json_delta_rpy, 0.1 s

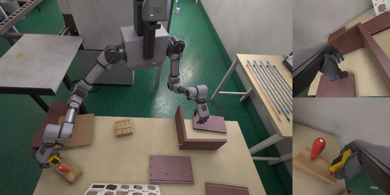R 489 -686 923, -3 -2 -100, 65 -76 -1, 50, tips 15 14 125, 23 79 125, 5 80 126, -14 80 122, -35 80 109. L 463 278 922, -1 -1 -100, -100 0 1, 36, tips 15 -21 125, 23 -72 125, 5 -73 125, -13 -73 121, -34 -73 109. Base. Camera 861 -253 1855, -58 19 -79, 28 96 3

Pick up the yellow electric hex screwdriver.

{"right": {"rotation": {"roll": 0.0, "pitch": 0.1, "yaw": 0.5}, "grip": 0.50, "thumb": {"thumb_x": -0.1, "thumb_y": 1.6, "thumb_z": -0.2}, "index": {"index_x": -0.2, "index_y": -1.1, "index_z": 1.1}, "middle": {"middle_x": 0.0, "middle_y": -1.8, "middle_z": 0.0}, "ring": {"ring_x": 0.4, "ring_y": -1.8, "ring_z": 0.0}, "little": {"little_x": 0.0, "little_y": -1.0, "little_z": 0.0}}}
